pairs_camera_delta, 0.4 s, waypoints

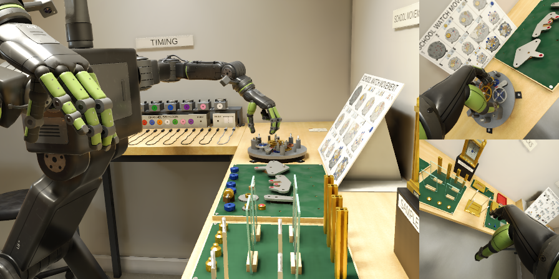R -174 -5 482, 5 98 22, 93 3 -36, 96, tips 15 -12 123, 21 106 124, 4 106 125, -13 107 122, -28 104 102. L 176 -33 1301, 6 98 18, -86 -4 50, 53, tips 15 -13 124, 24 -81 126, 6 -81 125, -10 -40 66, -21 -39 59. Base. Camera 344, -5 -98 -21

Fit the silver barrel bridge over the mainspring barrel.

R: position x=+0 y=+0 z=+0 | L: position x=+1 y=+6 z=-30 rotation rx=+0.1 ry=+1.9 rz=+0.4 grip=+22 thumb thumb_x=+0 thumb_y=+11 thumb_z=+0 index index_x=+0 index_y=-11 index_z=+0 middle middle_x=+0 middle_y=-11 middle_z=+0 ring ring_x=+0 ring_y=+0 ring_z=+0 little little_x=+0 little_y=-1 little_z=+0 | base forward=+0 left=+0 turn_left=+0.0
